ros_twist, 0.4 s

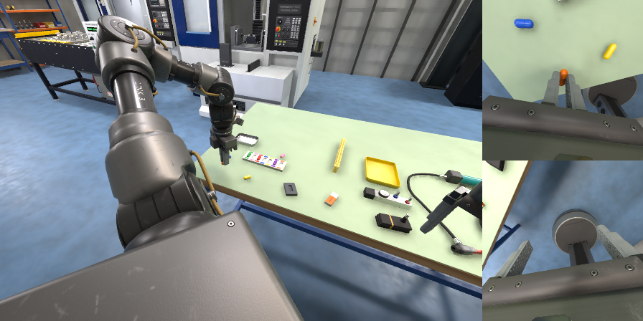R 453 52 237, 0 0 -100, 0 -100 0, 110. L 280 633 63, 1 0 -100, 15 -99 0, 12. Camera 86 78 528, 33 71 -62, 90 -43 0

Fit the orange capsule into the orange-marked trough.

right_twist: {linear: {x: 0.000, y: 0.000, z: 0.000}, angular: {x: 0.00, y: 0.00, z: 0.00}}
right_gripper: {position: 0.110}
left_twist: {linear: {x: 0.201, y: -0.058, z: 0.047}, angular: {x: 0.01, y: 0.01, z: 0.43}}
left_gripper: {position: 0.010}
